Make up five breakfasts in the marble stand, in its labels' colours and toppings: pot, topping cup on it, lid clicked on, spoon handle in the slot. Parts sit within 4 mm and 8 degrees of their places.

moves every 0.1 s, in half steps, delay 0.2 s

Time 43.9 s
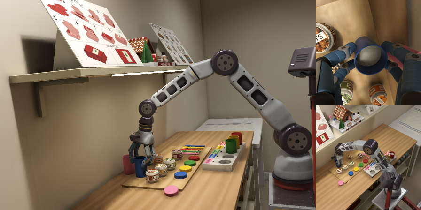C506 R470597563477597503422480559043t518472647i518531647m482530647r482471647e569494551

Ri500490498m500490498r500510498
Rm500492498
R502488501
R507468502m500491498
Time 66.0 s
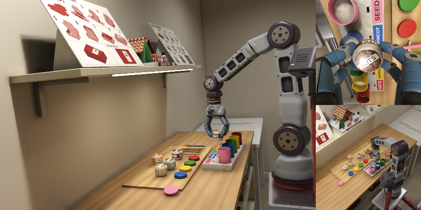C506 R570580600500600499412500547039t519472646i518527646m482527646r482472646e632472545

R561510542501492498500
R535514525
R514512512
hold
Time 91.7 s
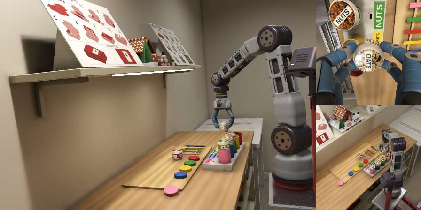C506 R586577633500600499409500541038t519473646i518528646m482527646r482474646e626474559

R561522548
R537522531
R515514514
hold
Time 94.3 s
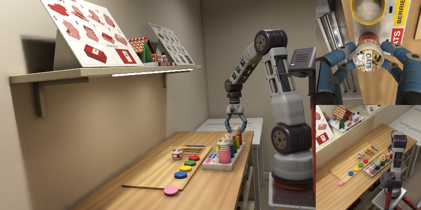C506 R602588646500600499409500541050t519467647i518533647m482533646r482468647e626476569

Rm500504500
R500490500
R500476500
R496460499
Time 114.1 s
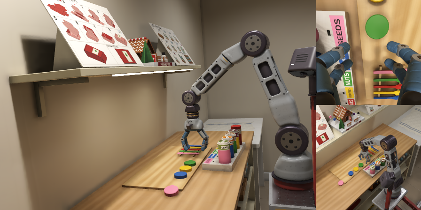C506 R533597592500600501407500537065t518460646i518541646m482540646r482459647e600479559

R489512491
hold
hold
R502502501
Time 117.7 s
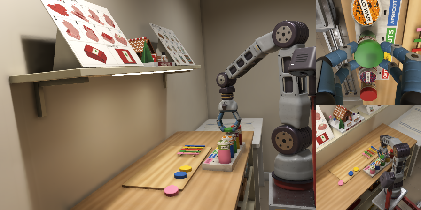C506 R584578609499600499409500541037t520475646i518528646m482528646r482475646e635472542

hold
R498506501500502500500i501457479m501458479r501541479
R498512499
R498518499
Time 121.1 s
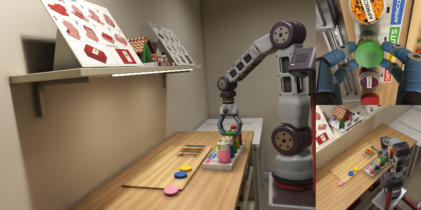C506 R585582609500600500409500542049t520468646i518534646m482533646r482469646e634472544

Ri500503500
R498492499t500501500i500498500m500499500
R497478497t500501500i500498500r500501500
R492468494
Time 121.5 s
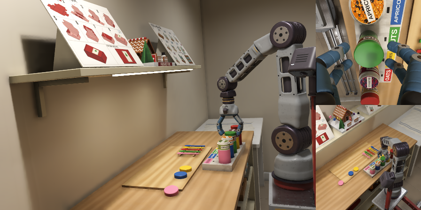C506 R584582609500600500409500542066t518459647i518542646m482541647r482459647e634472543

R486466490
R472474475
R452482460500498500500
R434492447
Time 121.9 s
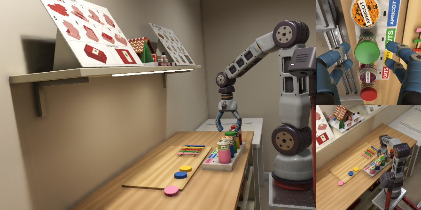C506 R581575606500600500409500542065t518460647i518541647m482541646r482460647e636472541

R421498439
R414504432499498502500
R414506430
R416508431498498501500
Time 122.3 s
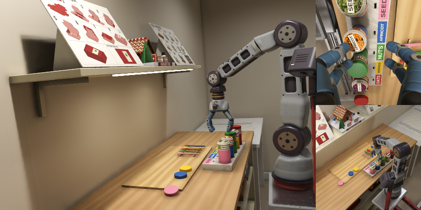C506 R565574594500600500409500540065t518460647i518540647m482541646r482460647e635472543

R416512431500498500500
R418522435
R422534438498498501500
R423544440
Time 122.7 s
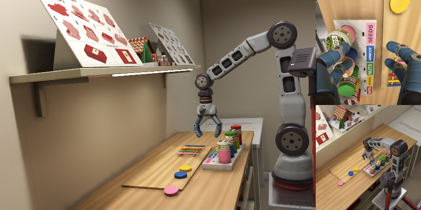C506 R548577579500600501408500539065t518460647i518540647m482541646r482460647e627473546

R425550439499498502500
R425552439501498502500
R426554441
R426554441498498501500
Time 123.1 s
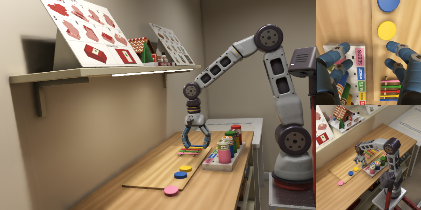C506 R532587566500600500408500538065t518460647i518540647m482541646r482460647e611475549

R426554441
R436550448501498502500
R453542462
R472526477
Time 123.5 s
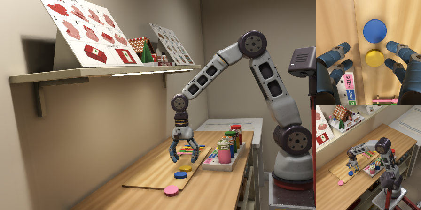C506 R517598554500600500407500537065t518460647i518540647m482541646r482460647e594480547

hold
R499502498
hold
hold
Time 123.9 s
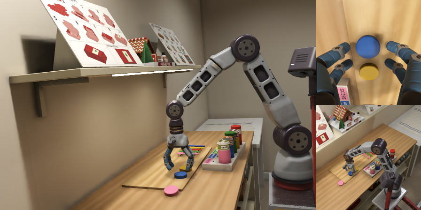C506 R514602551500600501407500537065t518460647i518540647m482541646r482460647e589482546

R500508500t500504500i500496500m500496500r500504500
R500520500498498501500t500505500i500495500m500495500r500505500
R502530499t500505500i500495500m500495500r500505500
R502530499t500505500i500495500m500495500r500505500
R500528500t500505500i500495500m500495500r500505500
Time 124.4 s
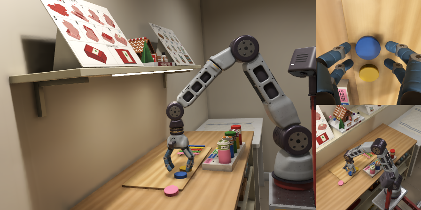C506 R514604551500600500407500536058t518463647i518537647m482537646r482463647e587483547

R500522500t500505500i500495500m500495500r500505500
R500512500t500505500i500495500m500495500r500505500
R500504500t500505500i500495500m500495500r500505500
Rt500505500i500495500m500495500r500505500
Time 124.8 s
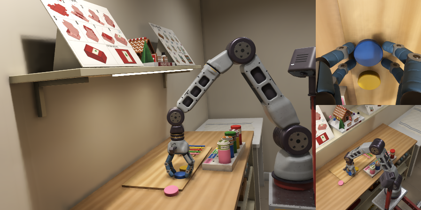C506 R514610551499600500407500536047t518469647i518532647m482532647r482468647e585484547

Rt500501500i500499500m500499500r500505500
Rt500502499i500498499m500498499r500502499
Rt500515495i500479494m500480494r500520494
Rt500527490i500463485m500463485r500535485
R502488501t500533486i500455478m500455478r500543478
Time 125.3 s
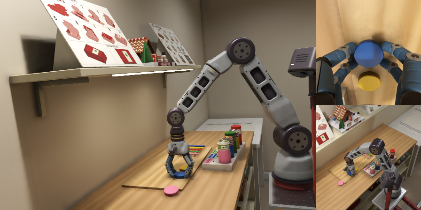C506 R514610551499600500407500536041t518472646i518529646m482529646r482472646e585484547

R507468504
R523450514t499525491i500464485m500466486r500534486
R542442527500502500500t499522492i500468487m500469488r500530488
R560438538
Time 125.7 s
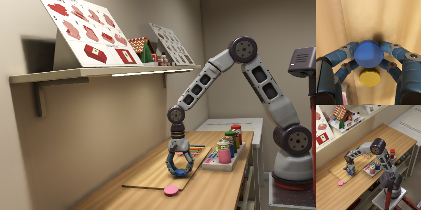C506 R516604552499600500407499536037t520474646i518528646m482527646r482474646e590482547

R570436545499502498500
R578438549499502498500
R578438549t499525490i500464484m500465485r500535485
R578438549502502499500t499528488i500460481m500461482r500538482
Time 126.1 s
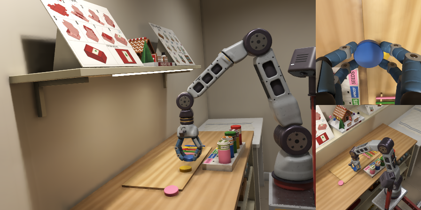C506 R530591561499600499407500537038t520474646i518528646m482527646r482474646e608476548

R578438551502504499500t499531486i500456478m500458479r500542479
R580448551
R580460551499502498500
R583474554499502498500
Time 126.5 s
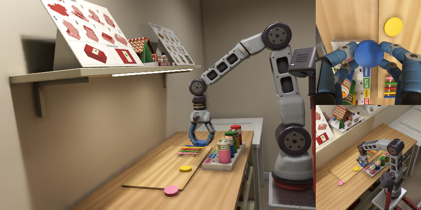C506 R547578572499600500408499539037t520474646i518528646m482527646r482474646e627473546

R588488557
R591498558502504499500
R588504557
R570510545
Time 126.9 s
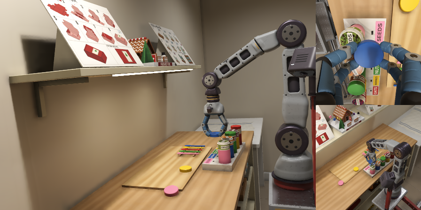C506 R567575585499600499409499541037t520474646i518528646m482527646r482474646e639473540

R545518530
R524516516
Rt498524491i501464485m501466486r501533486
Rt498521492i501468487m501469488r501530488
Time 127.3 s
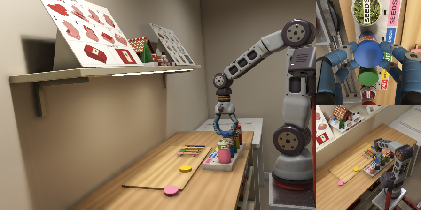C506 R576578591499600500409499541037t520474646i518528646m482527646r482474646e641473537

Ri501468487m501469488r501530488
Ri501468487m501469488r501530488
R500510500i501468487m501469488r501530488
R500524500498502501500i501468487m501469488r501530488
R500532500i501468487m501469488r501530488
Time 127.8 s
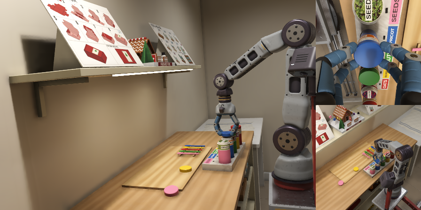C506 R576578591499600500409499541038t519474646i518528646m482527646r482474646e641473537

R500530500i501468487m501469488r501530488
R500526500i501468487m501469488r501530488
R500526500t499525490i501464484m501465485r501534485
R502528499t500529488i500461482m500462482r500539482
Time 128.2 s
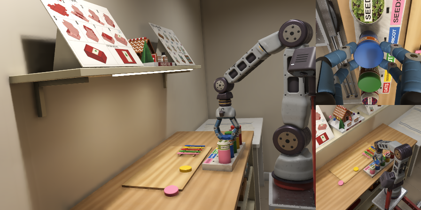C506 R576583591499600499409499542038t519474646i518528646m482527646r482474646e639473539

Rt499531486i500458479m500458479r500542479
Rt499531487m500459480
Rr500542480
Ri500458480
R502518499
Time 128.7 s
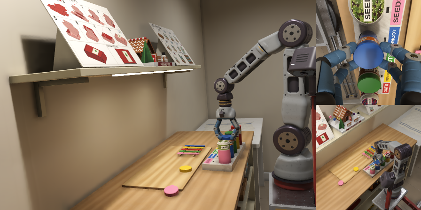C506 R576583591499600499409499542037t520474645i518527645m482526645r482474645e639473539

R502506499
R502498499
R502492499
R500490500
R500492500
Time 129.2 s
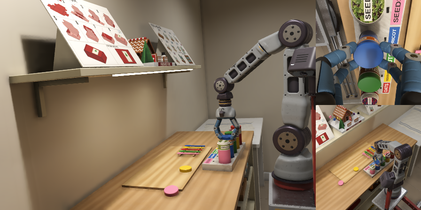C506 R576582591499600499409500542037t520474645i518527645m482526645r482474645e639473539

hold
hold
Rt499529488i500459481m500460481r500541481
R500504500t499515496i500479494m500479494r500521494
R500508500t500499500i500499500m500499500r500501500
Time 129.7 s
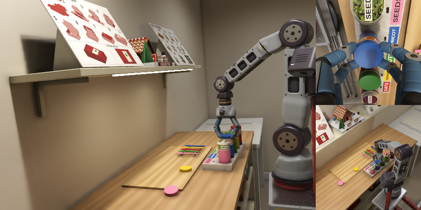C506 R576581591499600499409500542037t520474645i518527646m482526645r482474645e640473538

R500508500i500501500m500501500r500499500
hold
Rt500500499
Rt500499500i500501500m500501500r500500499
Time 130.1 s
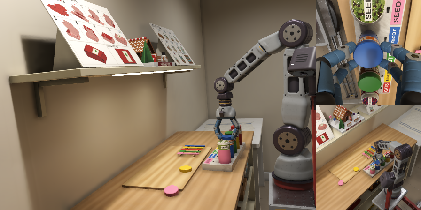C506 R576582591499600499409500542042t520471646i518530646m482529646r482471646e639473539

Rt500495500i500504500m500505500r500495500
Rt499490500i500510500m500510500r500490500
Rt499488501i500512501m500513501r500487501
Rt499493501i500508501m500508501r500492501
Ri500503500
R498490499
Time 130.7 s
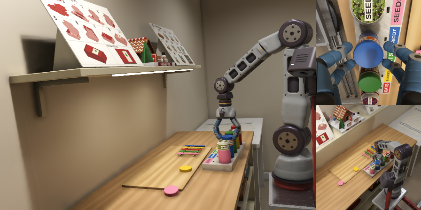C506 R576582591499600499409500542063t519460646i518539647m482539646r482461646e639473539

R497476497
R494466494
R488466487
R473472473502498499500
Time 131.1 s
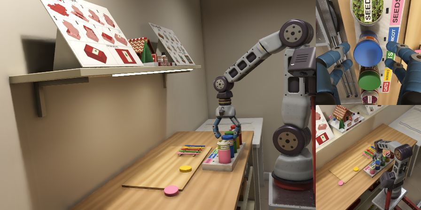C506 R576579591499600499409500542064t519460647i518540646m482541647r482459647e641473537

R455482455504498499500
R439494437503498497500
R427504426503498497500
R422508421506498498500
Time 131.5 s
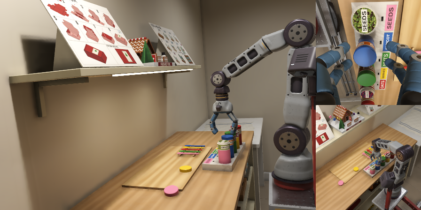C506 R569574584500600501409499541064t519460647i518540646m482541647r482459647e642473539

R421512420506500498500
R424520421504500499500
R424528423504498499500
R424534423504498499500
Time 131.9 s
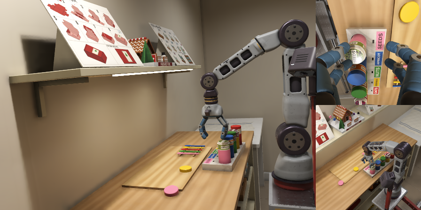C506 R553576567502600506409500540064t519460647i518540646m482541647r482459647e632472544

R424538423504498499500
R427538424504498499500
R427536424506498498500
R424536423506498498500
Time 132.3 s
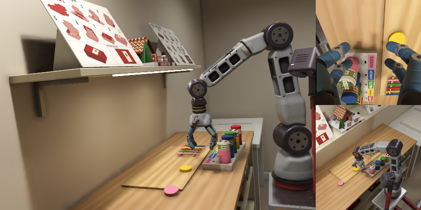C506 R535584548504599510408500539064t519460647i518540646m482541647r482459647e615474543

R424538423504498499500
R425538425504498499500
R427536424504498499500
R426536422504498499500
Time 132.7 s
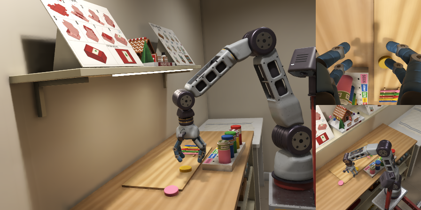C506 R521591534506599514407500538064t519460647i518540646m482541647r482459647e595480537

R427538424504498499500
R436538436504498499500
R454532451
R472522471502500499500
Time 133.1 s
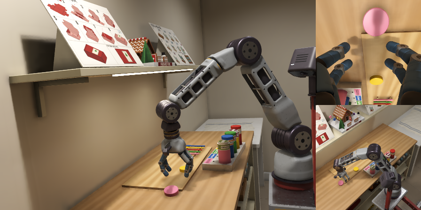C506 R506599518507598517407500537064t519460647i518540646m482541647r482459647e578489528

hold
R498502499
hold
hold
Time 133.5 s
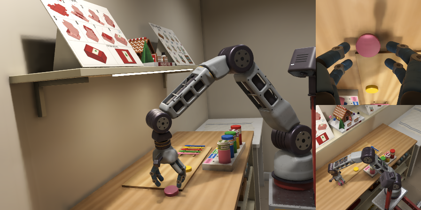C506 R501603513508598519407500537064t519460647i518540646m482541647r482459647e574493525

R502508499499500502500t500504500i500496500m500496500r500504500
R501522498497498503500t500505500i500495500m500495500r500505500
R502530499t500505500m500495500r500505500
R503532503t500505500i500495500m500495500r500505500
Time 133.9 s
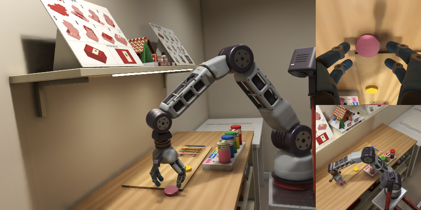C506 R501604513507598518407500536061t519461647i518539646m482539647r482461647e574493525

R501526504t500505500i500495500m500495500r500505500
R501520504t500505500i500495500m500495500r500505500
R501512502t500505500i500495500m500495500r500505500
Rt500505500i500495500m500495500r500505500
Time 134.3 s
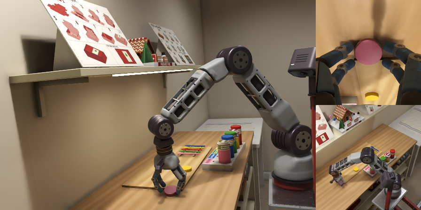C506 R502610513506598517407500536048t519468647i518532646m482533647r482467647e572494525

R500502500t500506500i500495500m500495500r500505500
Rt499500500i500500501m500499500r500501500
Rt500513496i500482495m500481495r500518495
Rt500525490i500465486m500465486r500534486
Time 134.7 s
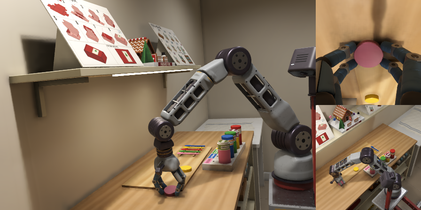C506 R502611513506598517407500536042t519471647i518530647m482530647r482470647e572494525

Rt500533485i500455477m500455477r500544478
R503488503i500457478
R508470506t499530487m500457479
R520456519498502501500i500458479
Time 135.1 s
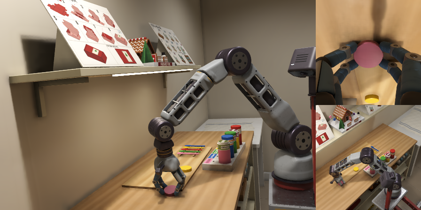C506 R502610513506598517407500536037t520474646i518527646m482527646r482473646e572494525

R537456533496502501500
R555454550497502503500
R569456562496502501500
R577458568494502502500
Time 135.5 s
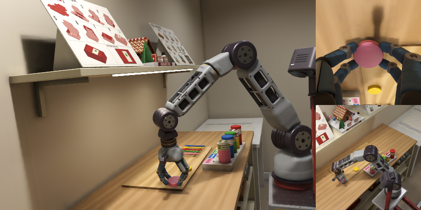C506 R509601520505599515407499537037t520474646i518527646m482527646r482473646e582487530

R578460570494502502500
R578458570494502502500
R578458570494502502500
R580458570494502502500
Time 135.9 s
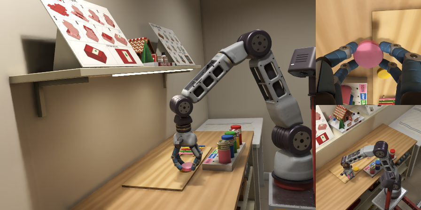C506 R525592535503599511407499538037t520474646i518527646m482527646r482473646e601478539

R580458570494502502500
R578458570494504502500
R578458570494504502500
R578460570496502501500
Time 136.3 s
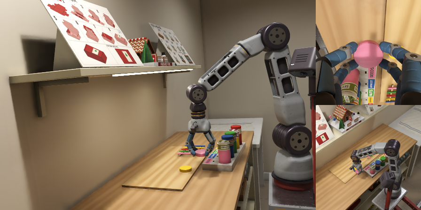C506 R542583550501600506408499540037t520474646i518527646m482527646r482473646e623473544

R577462568496502501500
R575472569496502499500
R574488565496502499500
R558504553496502501500
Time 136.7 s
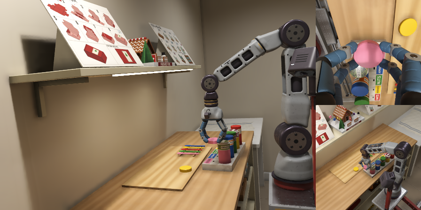C506 R558576564500600502409499541037t520474646i518527646m482527646r482473646e641473541

R538514534
R518514518
R506506506
hold
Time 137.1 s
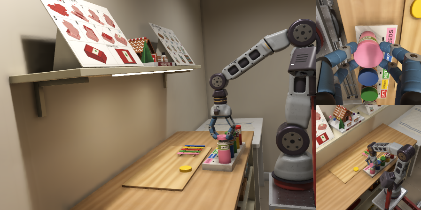C506 R567578572499600499409499542037t520474646i518527646m482527646r482473646e645473538

R500500500
hold
R500510500
R498524501
R498532501
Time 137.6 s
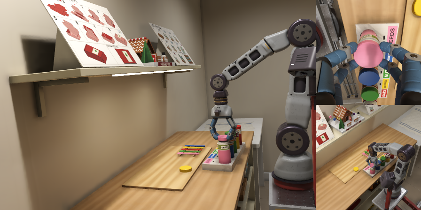C506 R567578573499600500409499542037t520474646i518527646m482527646r482473646e645473538

R498530501
R500524500
R500526500
R500528500
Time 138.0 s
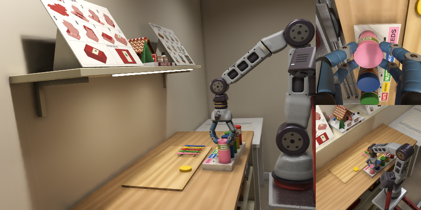C506 R567583573499600500409499542036t520474645i518527645m482527645r482473645e642473540

hold
hold
R502514499
R502502499
R502496499
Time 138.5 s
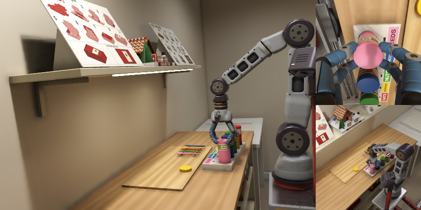C506 R567583573499600500409499542036t520474645i518526645m482527645r482472645e642473540

R500490500
R500488500
hold
hold
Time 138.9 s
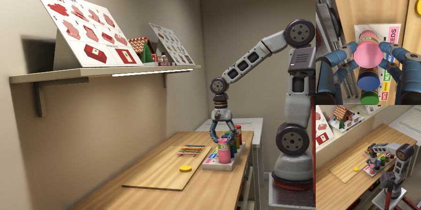C506 R567581573499600500409500542036t520474645i518527645m482527645r482473645e643473539

hold
R500504500t499516495i500477493m500477493r500523493
R500510500t500499500i500499500m500499500r500501500
Ri500500501m500501500r500499500
Ri500500499
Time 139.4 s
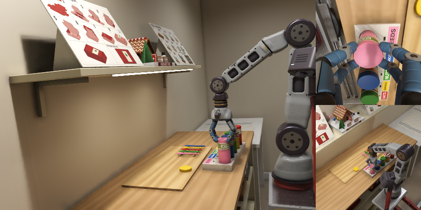C506 R567582573500600500409500542038t520474646i518528646m482528646r482472646e643473539

Rt500501500
Rt500500499i500500499m500500499r500501500
Rt500496500i500504500m500504500r500496500
Rt499490500i500509500m500509500r500491500
